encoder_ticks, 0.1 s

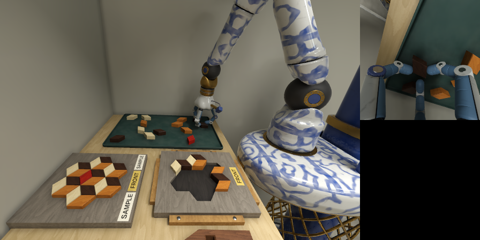R joints 17 20 -23 134 14 22 -52, 326 -224 15, 5 -9 -99, 100 1 5, 30, tips 0 -24 133, 20 12 133, -19 11 132. Torso joints 510. Base. Camera 462 467 338, -5 -91 -41, -100 3 5
2247,2280,1787,3573,2208,2301,1459,30,0,-24,133,20,12,133,-19,11,132,510,0,0,2048

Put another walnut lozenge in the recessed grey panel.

2240,2271,1780,3572,2200,2310,1465,13,0,-22,131,16,9,130,-16,9,130,510,0,0,2048
